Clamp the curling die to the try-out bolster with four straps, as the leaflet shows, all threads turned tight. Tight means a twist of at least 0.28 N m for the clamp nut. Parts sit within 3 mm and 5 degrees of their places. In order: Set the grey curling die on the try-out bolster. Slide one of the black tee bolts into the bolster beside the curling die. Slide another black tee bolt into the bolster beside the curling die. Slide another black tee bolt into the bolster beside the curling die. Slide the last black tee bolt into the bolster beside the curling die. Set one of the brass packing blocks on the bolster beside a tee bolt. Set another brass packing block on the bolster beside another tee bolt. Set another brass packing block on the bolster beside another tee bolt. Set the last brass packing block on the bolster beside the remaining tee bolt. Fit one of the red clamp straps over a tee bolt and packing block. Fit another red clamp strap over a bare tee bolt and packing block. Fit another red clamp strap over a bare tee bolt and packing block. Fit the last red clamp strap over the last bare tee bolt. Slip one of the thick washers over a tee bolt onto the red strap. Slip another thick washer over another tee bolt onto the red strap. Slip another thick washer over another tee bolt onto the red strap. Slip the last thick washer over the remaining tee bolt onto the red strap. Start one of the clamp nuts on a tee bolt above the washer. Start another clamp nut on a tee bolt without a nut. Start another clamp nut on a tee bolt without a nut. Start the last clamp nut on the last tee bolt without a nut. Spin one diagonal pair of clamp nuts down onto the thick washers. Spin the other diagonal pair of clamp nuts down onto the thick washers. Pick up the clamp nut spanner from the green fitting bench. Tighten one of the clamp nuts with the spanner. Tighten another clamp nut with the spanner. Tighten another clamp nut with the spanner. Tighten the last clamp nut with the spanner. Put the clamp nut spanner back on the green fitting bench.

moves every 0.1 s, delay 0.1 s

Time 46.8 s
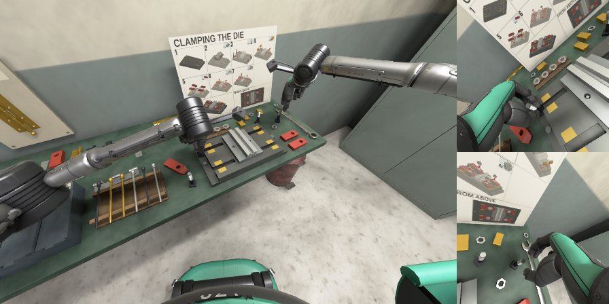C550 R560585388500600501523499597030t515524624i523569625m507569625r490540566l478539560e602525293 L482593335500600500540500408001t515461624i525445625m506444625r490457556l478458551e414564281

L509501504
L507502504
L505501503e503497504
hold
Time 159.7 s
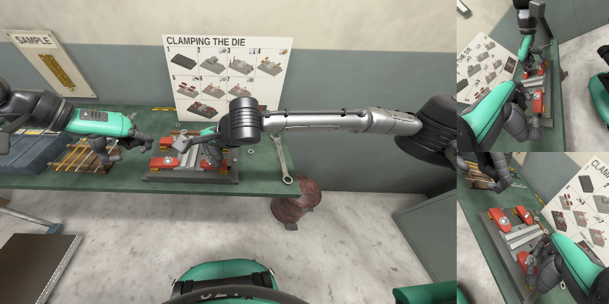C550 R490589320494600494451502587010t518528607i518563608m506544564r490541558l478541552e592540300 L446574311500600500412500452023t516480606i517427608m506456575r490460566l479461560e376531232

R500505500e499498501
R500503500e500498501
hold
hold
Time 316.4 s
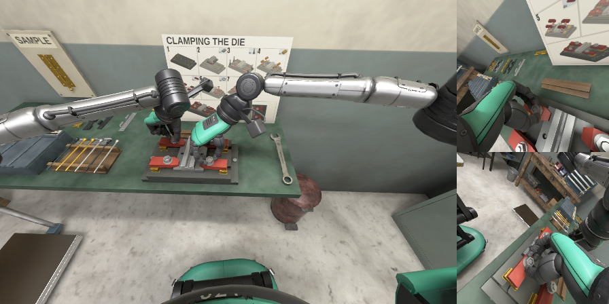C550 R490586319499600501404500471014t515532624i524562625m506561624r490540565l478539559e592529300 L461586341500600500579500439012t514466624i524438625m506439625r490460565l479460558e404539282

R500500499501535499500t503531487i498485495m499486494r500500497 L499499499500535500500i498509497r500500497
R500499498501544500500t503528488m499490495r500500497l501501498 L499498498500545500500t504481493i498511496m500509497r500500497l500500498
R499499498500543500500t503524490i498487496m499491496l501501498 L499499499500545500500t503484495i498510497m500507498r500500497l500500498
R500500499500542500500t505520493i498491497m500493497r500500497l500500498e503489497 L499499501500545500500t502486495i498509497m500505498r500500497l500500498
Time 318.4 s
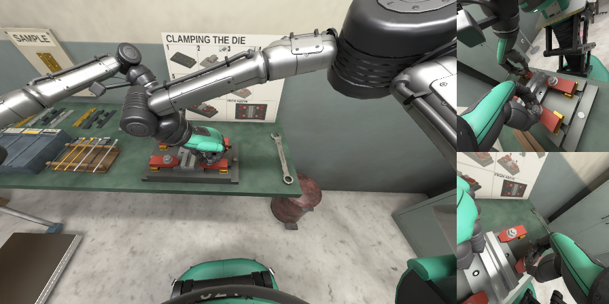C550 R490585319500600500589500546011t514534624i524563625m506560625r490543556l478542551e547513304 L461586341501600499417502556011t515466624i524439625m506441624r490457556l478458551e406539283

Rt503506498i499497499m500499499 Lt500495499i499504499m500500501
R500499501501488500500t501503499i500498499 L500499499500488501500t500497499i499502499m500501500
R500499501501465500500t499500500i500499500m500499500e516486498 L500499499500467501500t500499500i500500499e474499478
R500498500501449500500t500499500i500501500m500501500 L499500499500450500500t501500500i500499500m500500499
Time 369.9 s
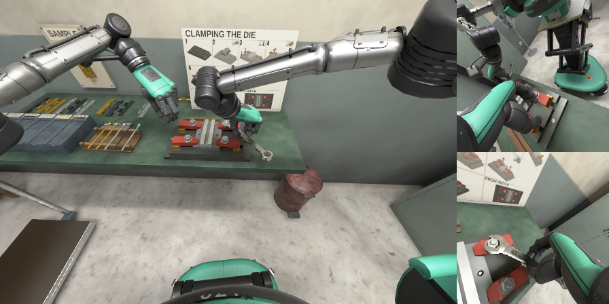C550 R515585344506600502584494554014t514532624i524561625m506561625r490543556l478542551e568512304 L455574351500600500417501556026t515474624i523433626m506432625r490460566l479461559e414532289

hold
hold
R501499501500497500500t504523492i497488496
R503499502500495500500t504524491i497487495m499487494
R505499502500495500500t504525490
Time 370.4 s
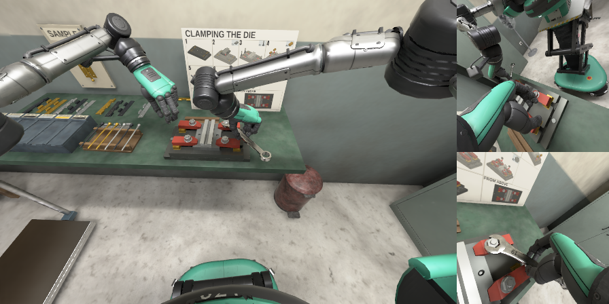C550 R515585344506600503584494554014t514532624i524561625m506561625r490543556l478542551e568512304 L455574351500600500417501556026t515474624i523433626m506432625r490460566l479461559e414532289

R507499499500496500500e508495497
R511498493e511494496
R515498489e516495495
R515499489e517496495
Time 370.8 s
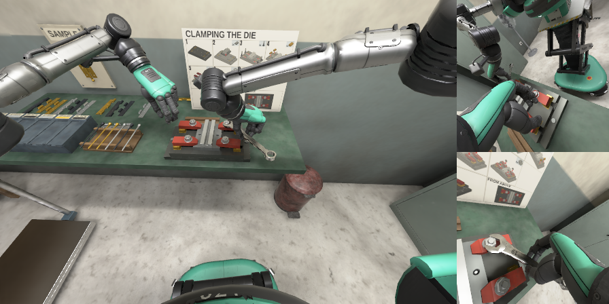C550 R518585343506600503580494559014t514532624i523561625m506561625r490543556l478542551e572511303 L455575351501600500417501556026t515474624i523433626m506432625r490460566l479461559e414533289

R511498492t504526490i498487495m500487494
R506497495
hold
hold
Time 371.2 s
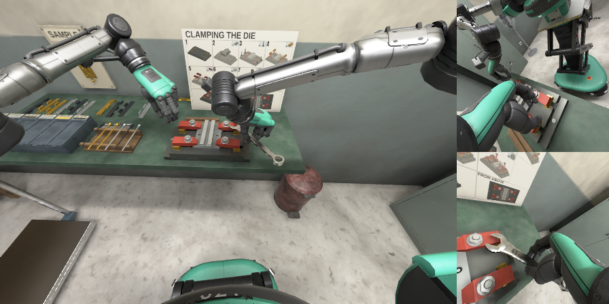C550 R523584340506600503580494559014t515532624i523561625m506561625r490543556l478542551e577510302 L455575351500600500417501556026t515474624i523433626m506432625r490460566l479461559e414533289

hold
R502499503500496500500t503525491
R505499506500491500500
R511499512500483501500
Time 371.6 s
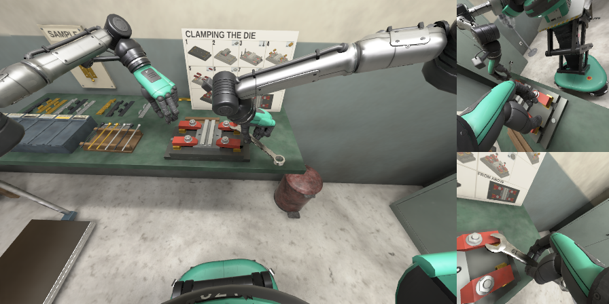C550 R523584340506600503579494561014t515531624i523561625m506561625r490543556l478542551e578510302 L455575351500600500417501556026t515474624i523433626m506432625r490460566l479461559e415533289

R515499518501477501500t503524491i498488496m499488495
R517499525501471501500
R516499530500467501500e535502483
R513499534500465500500e533504483
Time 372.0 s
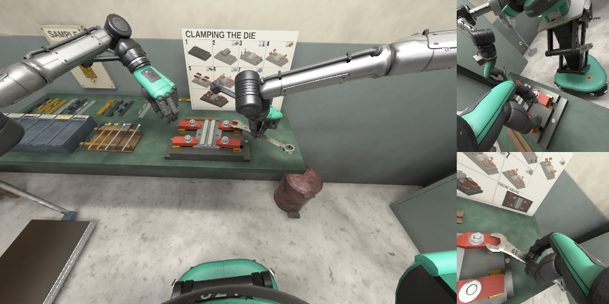C550 R528584348504600505557494582014t515531624i523561625m506560625r490543556l478542551e589510298 L455575351500600500417501556026t515474624i523433626m506432625r490460566l479461559e414533289

R509499536501465500500t503523492i499489496m499489495e526506486
R506498534501468500500t503522492e519507490
R503498529501472501500m500490495e513506493
R500498521501479501500t502522492
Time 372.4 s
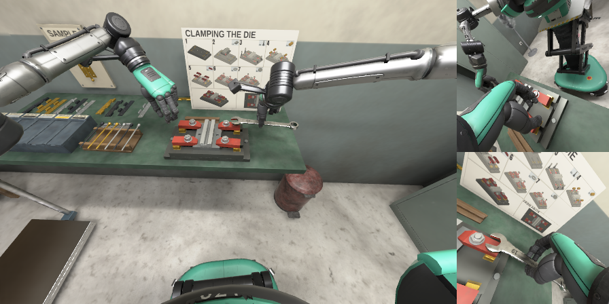C550 R532584362502600506511494599014t515531624i524561625m505560625r490543556l478542551e599512292 L455574351500600500417501556026t515474624i523433626m506432625r490460566l479461559e414532289

R500499514501487501500
R499499507500494500500
hold
hold
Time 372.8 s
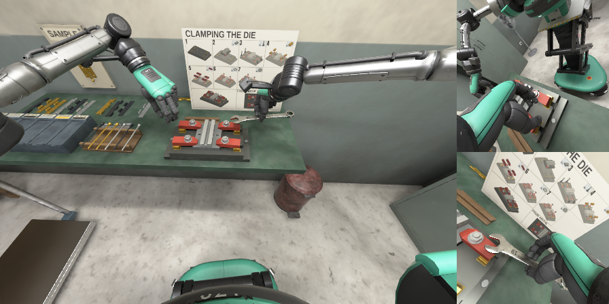C550 R532584369500600506490494599014t515531624i524561625m507561625r490543556l478542551e601513291 L455575351500600500417501556026t515474624i523433626m506432625r490460566l479461559e414533289

hold
R499499499501500501500
R497500499
R494501498
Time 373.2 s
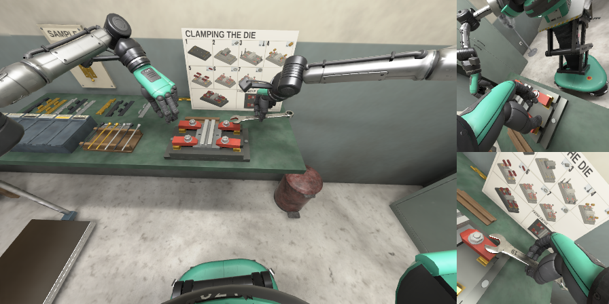C550 R532584369499600507489493599014t515531624i524561625m507561625r490543556l478542551e601513291 L455574351500600500417501556026t515474624i523433626m506432625r490460566l479461559e414533289

R492501498
R491500497
R492499497
R494499497
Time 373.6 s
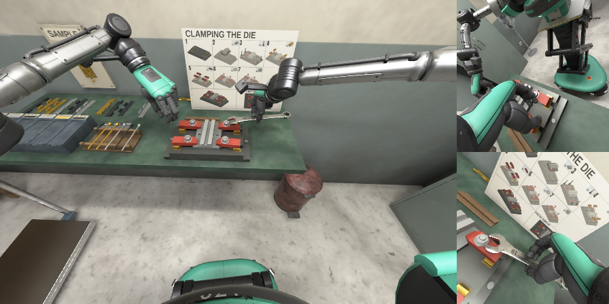C550 R529585368499600507490493599014t515531624i524561625m507561625r490543556l478542551e600514293 L455574351500600500417501556026t515474624i523433626m506432625r490460566l479461559e414533289

R496499498
hold
hold
hold
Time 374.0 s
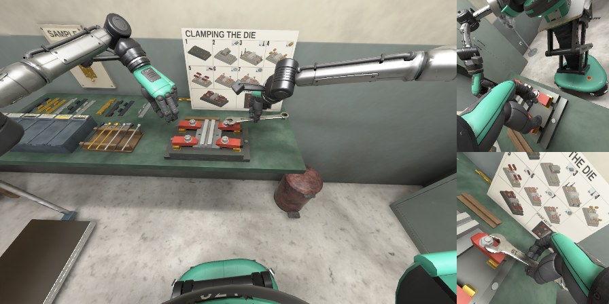C550 R527585367499600507490493599014t515531624i524561625m507561625r490543556l478542551e599514293 L455574351500600500417501556026t515474624i523433626m506432625r490460566l479461559e414533289

R498499499
R496499498
R493499497
R493499496
R495499497
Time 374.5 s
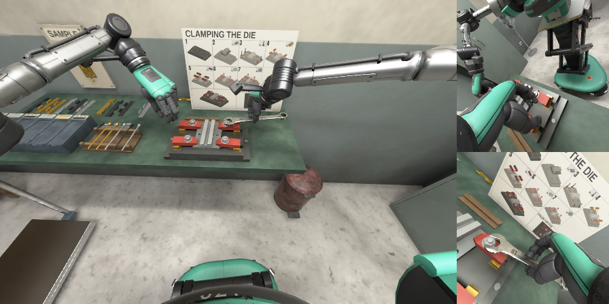C550 R525585367499600507490493599014t515531624i524561625m507561625r490543556l478542551e598513294 L455574351500600500417501556026t515474624i523433626m506432625r490460566l479461559e414533289

R498499497500502500500
R499499493500508500500e494495502
R499499488500514500500
R499499482500520500500
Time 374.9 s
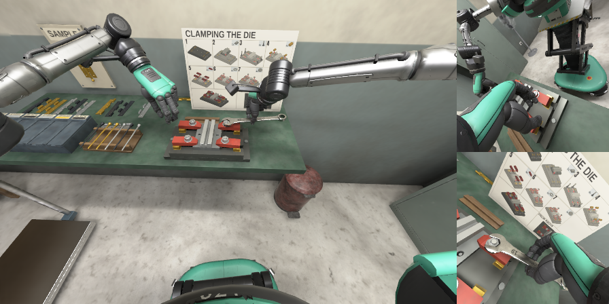C550 R524585365499600507494493600014t515531624i524561625m507561625r490543556l478542551e596513294 L455574351500600500417501556026t515474624i523433626m506432625r490460566l479461559e414533289

R497499478500525500500t504523492i497488496m499487494
R495499476500527500500t504524491i497487495e479493509
R493500477499528500500m499486493
R491499478499527499500
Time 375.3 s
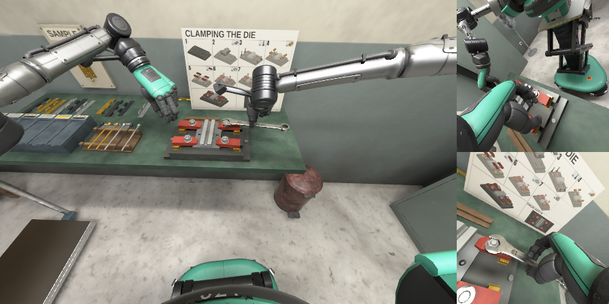C550 R524585358501600507527493596014t514532624i523561625m507561625r490543556l478542551e591511297 L455574351500600499417501556026t515474624i523433626m506432625r490460566l479461559e414532289

R489500479499526499500
R490499484500520500500
R492500488500514500500
R495499493499507500500
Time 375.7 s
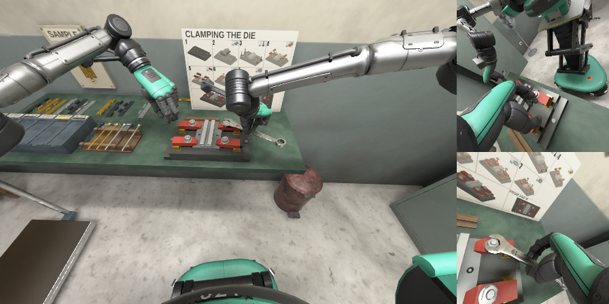C550 R521585350503600506559493580014t514532624i523561625m507561625r490543556l478542551e581511301 L455575351500600499417501556026t515474624i523433626m506432625r490460566l479461559e414533289

Rt505525491
hold
R499500498500500500500
hold
Rt504523491
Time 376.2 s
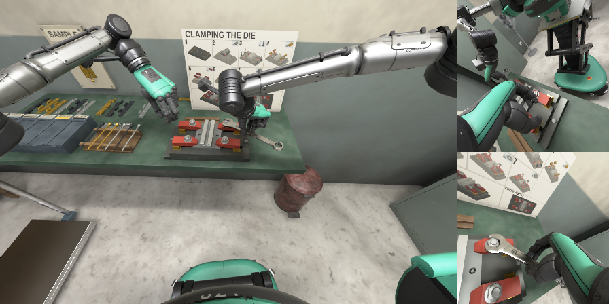C550 R520585349504600505564494577014t515532624i523561625m507562625r490543556l478542551e579511302 L455575351500600500417501556026t515474624i523433626m506432625r490460566l479461559e414533289

Lt500503500i500497500m500498500
R499499499500498500500e498496499 Lt500508500i500492500m500492500
R500499500500497500500t504522492i498487496 Lt500508500i500492500m500492500
R501499501500496500500 Lt500506500
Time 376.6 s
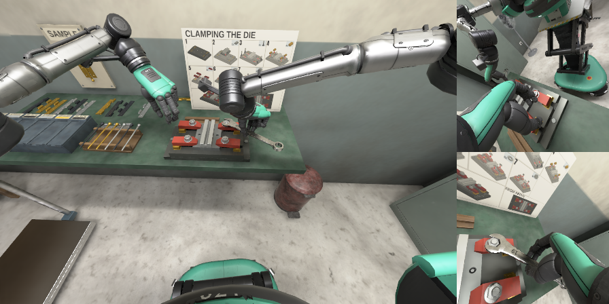C550 R520585349504600506563493578014t515532624i523561625m507561625r490543556l478542551e579510301 L455574351500600499417501556036t515479625i523427626m506427625r490460566l479461559e414532289

R503498502500495500500
R507499500500496500500
R510499498t503522492i499488495m498488494 L501500499500499500500
R514497497500499500500t503521493i499489496m498489495 L505500499500495500500
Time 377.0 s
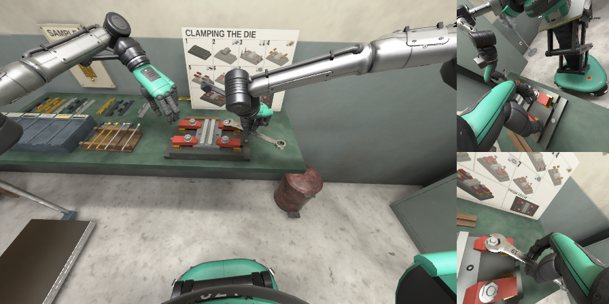C550 R522585349503600506558493581014t516531624i523561625m507561624r490543556l478542551e582509300 L455574351500600500417501556043t515482624i523424626m506424625r490460566l479461559e414532289

R517495497500499500500m499489495 L511499498500489500500
R519494502500497500500t503522492 L521500495500478500500
R519493510500495500500t503523492 L531501493500467500500
R520493521500493500500 L539502492500457500500e471500479
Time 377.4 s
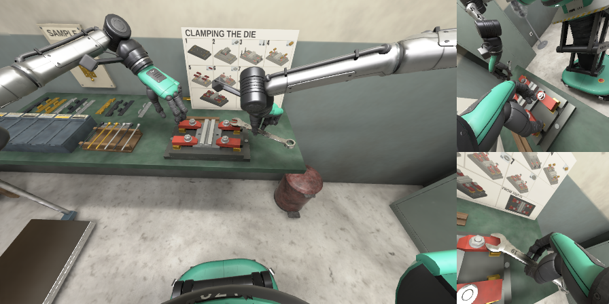C550 R529583350503600506555493583014t516531625i524561625m506560624r490543556l478542551e588509297 L461574350500600500406500535043t515483624i523424626m506424625r490460566l479461559e410533286

R522493528500491500500 L544503491500452499500e474494480
R522494531500490500500 L544503490501453499500
R521495530500490500500 L542503491501456499500
R518496527500491500500e508501495 L540502492501458499500
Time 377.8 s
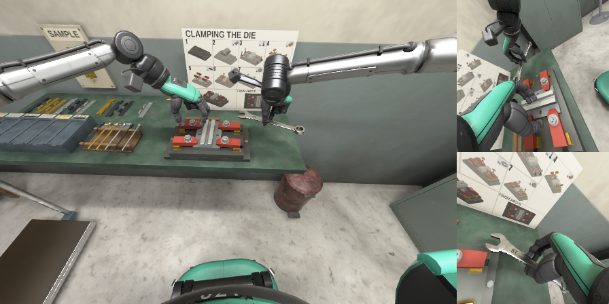C550 R537581361503600506544494590014t516531625i524561625m506560624r490543556l478542551e596510294 L479576346499600499405499470043t515483624i523424626m506424625r490460566l479461559e400532279

R515497523501493500500t501522492m499490496 L538502492501460499500
R513496519501494500500 L538503491501461499500e516487512
R510497514501495500500 L539504491500460499500e527502520
R506498510500497500500 L541504492500457499500e538509526
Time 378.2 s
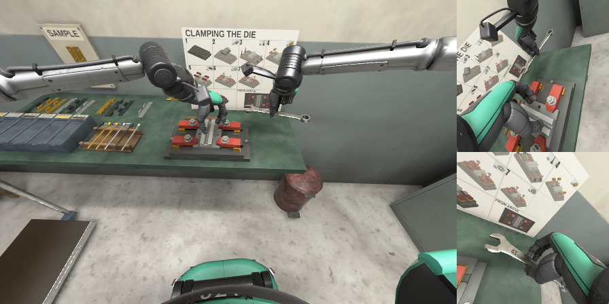C550 R544579371502600506534494594014t515531624i524561625m505561625r490543556l478542551e599511292 L495577343499600500436499423043t515483624i523424626m506424625r490460566l479461559e403526281

R503499505500498500500 L537505494501460499500e542504525
R501500501 L530508494501467500500
R500498500501500500500 L519507496501479500500
L510506497500489500500
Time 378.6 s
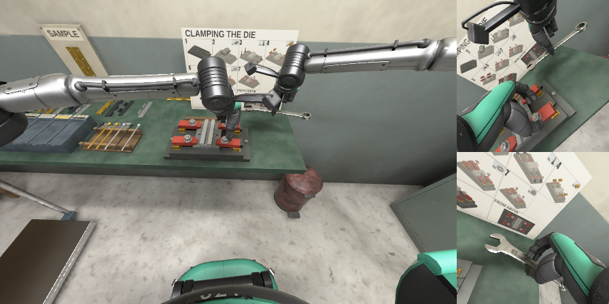C550 R545580373502600506532494595014t515531624i524561625m505561625r490543556l478542551e599512292 L509580341500600500483500401043t515483624i523424626m506424625r490460566l479461559e419528291

L503504499
R499499499
hold
hold
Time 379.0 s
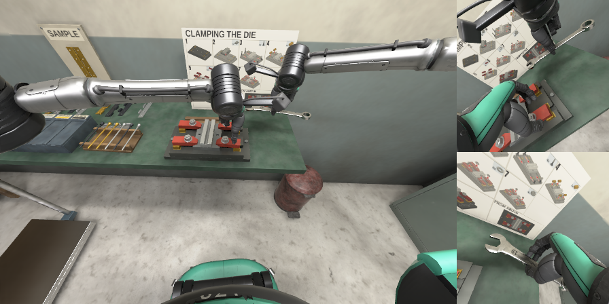C550 R545579373502600507532493594014t515531624i524561625m505561625r490543556l478542551e600512292 L510582340500600500489500401043t515483624i523424626m506424625r490460566l479461559e424528293

L499508499
L499516500
L499520500500500501500
L500517501
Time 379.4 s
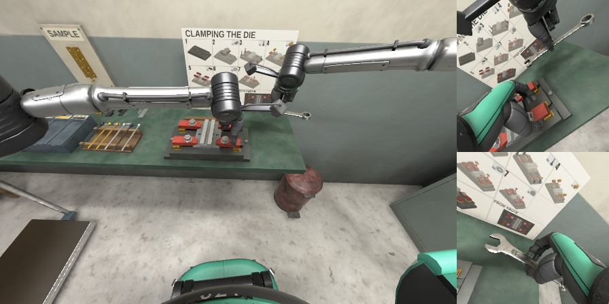C550 R545579373502600507532493594014t515531624i524561625m505561625r490543556l478542551e599512292 L510586341500600500489500401043t515483624i523424626m506424625r490460566l479461559e423530293

L501512501500498500500
L501506503500497500500
L500501504500496500500
L500499505500495500500
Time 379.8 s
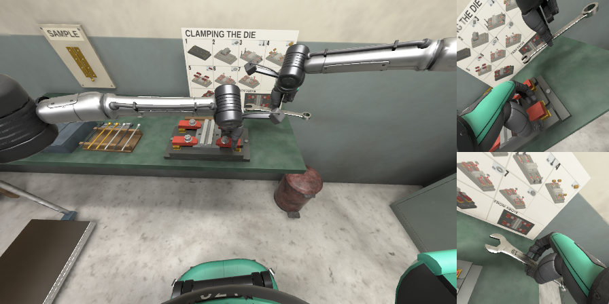C550 R545579373502600507532493594014t515531624i524561625m505561625r490543556l478542551e599512292 L510591342499600500492500400043t515483624i523424626m506424625r490460566l479461559e425533293

L501499505500496500500e506497502
L501500503500497500500
hold
L499498499
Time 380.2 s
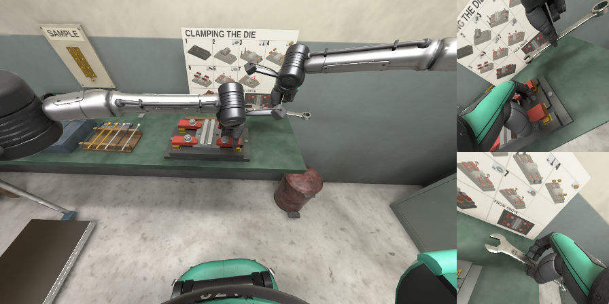C550 R545579373502600507532493594014t515531624i524561625m505561625r490543556l478542551e599512292 L510590343500600500497500400044t515483625i523424626m506424625r490460566l479461559e427532294

L499491497
L500483496
L500479496
L500480497
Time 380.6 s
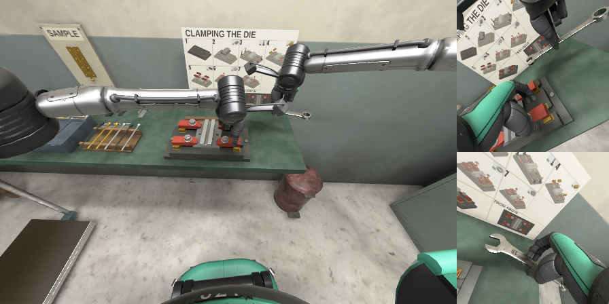C550 R545579373502600507532493594014t515531624i524561625m505561625r490543556l478542551e600512292 L510586342500600500497500400044t515483625i523424626m506424625r490460566l479461559e426531294

L500487498
hold
L500499500
hold
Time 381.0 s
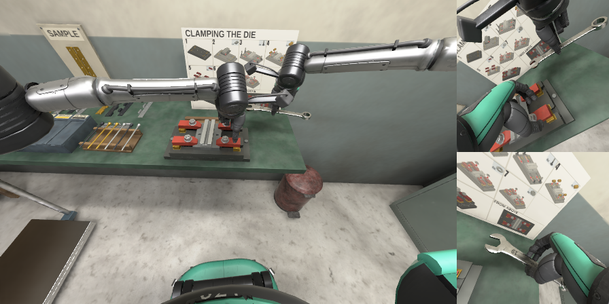C550 R545579373502600507532493594014t515531624i524561625m505561625r490543556l478542551e600512292 L510582342500600500497500400044t515483625i523424626m506424625r490460566l479461559e426529294

L500500500t500502500i500498500m500498500
L501504499t500505500i500495500m500495500
L502508499
L503513499t500503500
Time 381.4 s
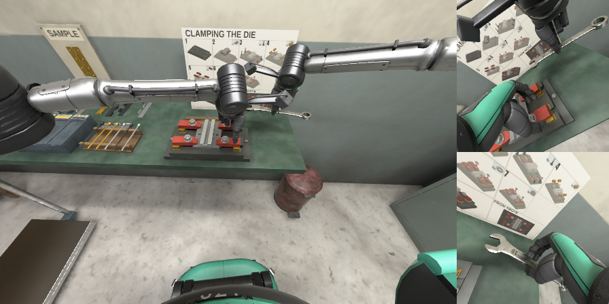C550 R545579373502600507532493594014t515531624i524561625m505561625r490543556l478542551e600512292 L511583342500600500497500400050t515486625i523421626m506421625r490460566l479461559e426529294

L503516500e504504501
L503516500
L502515500
L501516499
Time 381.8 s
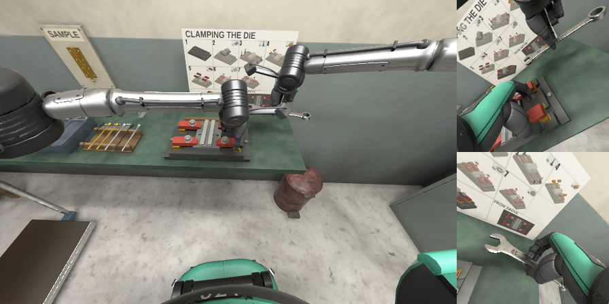C550 R545580373502600507532493594014t515531624i524561625m505561625r490543556l478542551e599512292 L512589342500600500497500400053t515488625i523419626m506419625r490460566l479461559e428531294

L500514500
L500509501
L500504502
L500501503
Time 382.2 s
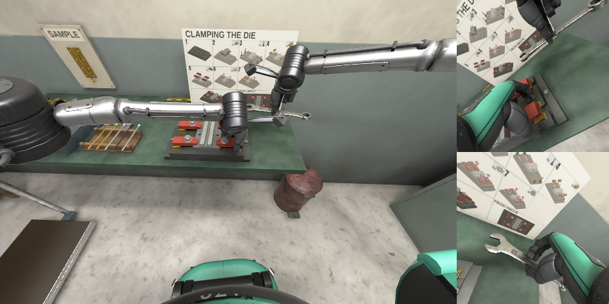C550 R545580373502600507532493594014t515531624i524561625m505561625r490543556l478542551e599512292 L512594342500600500497500400053t515488625i523419626m506419625r490460566l479461559e428534295

L500500503
hold
L500499500
L500496498
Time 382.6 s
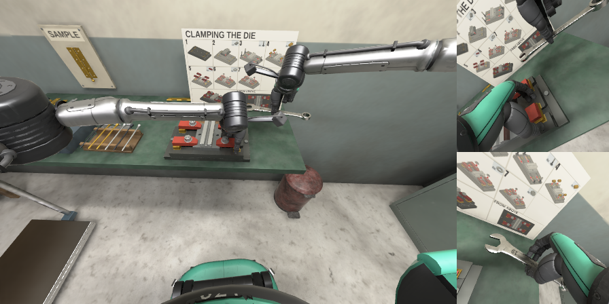C550 R545580373502600507532493594014t515531624i524561625m505561625r490543556l478542551e599512292 L512595343500600500497500400054t515488625i523419626m506419625r490460566l479461559e429535295

L500491497
L500481497
L500473498e499485500
L500472498
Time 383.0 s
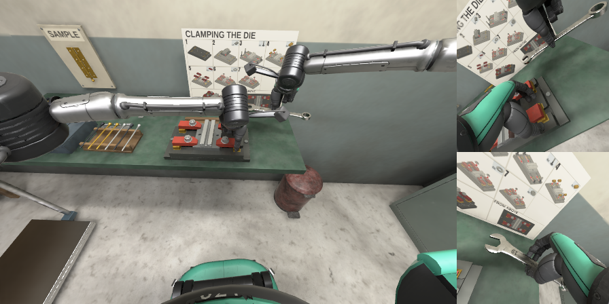C550 R545580373502600507532493594014t515531624i524561625m505561625r490543556l478542551e599512292 L512589342500600500497500400054t515488625i523419626m506419625r490460566l479461559e428533295

L500478499
L500487500
hold
hold
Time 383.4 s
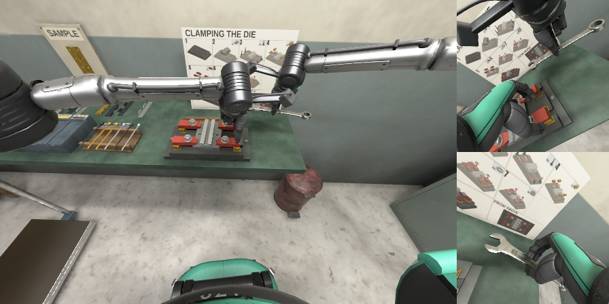C550 R545579373502600507532493594014t515531624i524561625m505561625r490543556l478542551e600511292 L512581342500600500497500400054t515488625i523419626m506419625r490460566l479461559e428528294

hold
L499496499
L498492500
L492486502
R500498500 L483481504
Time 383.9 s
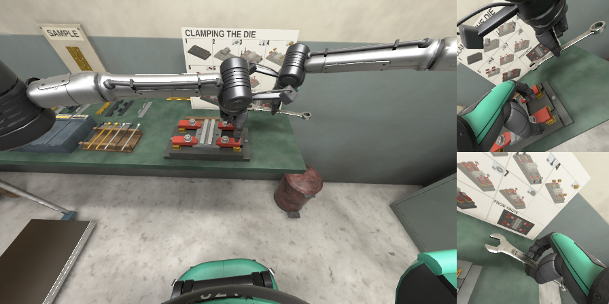C550 R545579373502600507532493594014t515531624i524561625m505561625r490543556l478542551e599512292 L511579342500600500497500400054t515488625i523419626m506419625r490460566l479461559e427528294

R500495500 L471477506
R499491498 L461476509e469489486
R497489493500498500500 L454476511
R494489486500496500500 L451476512
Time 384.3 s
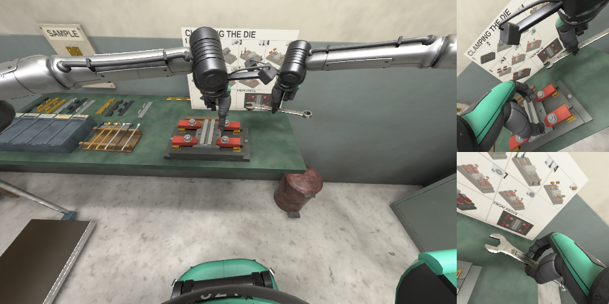C550 R544577372502600507532493594014t515531624i524561625m505561625r490543556l478542551e600511291 L498570346500600500497500400054t515488625i523419626m506419625r490460566l479461559e418524290

R490492476500494500500 L450477512
R487496467500492500500 L451478512
R484502460500491500500e513498488 L456481511e476495481
R483505457500490500500e510499490 L464483509
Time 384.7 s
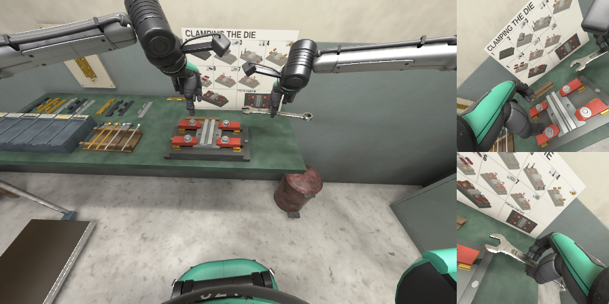C550 R540575361501600507523493597014t515531624i524561625m505561625r490543556l478542551e604510288 L478561351500600500497500400054t515488625i523419626m506419625r490460566l479461559e405523282

R484508460499490500500e511501491 L475488506
R487510465499491501500e507504494 L485492504
R490513475499494501500e503504498 L493497502
R494513485499496500500
